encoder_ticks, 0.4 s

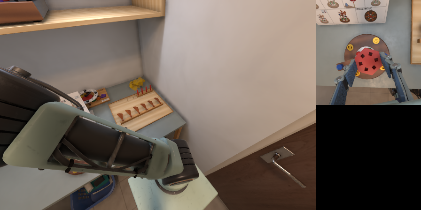R joints -68 36 -36 95 21 42 12, 486 366 273, 25 7 -97, 24 -97 -1, 60. Torso joints 434. Base. Camera -14 93 788, 57 -35 -74, -53 -85 0
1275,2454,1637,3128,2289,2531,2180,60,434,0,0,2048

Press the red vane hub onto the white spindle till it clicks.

1243,2474,1641,3098,2280,2543,2231,48,435,0,0,2048
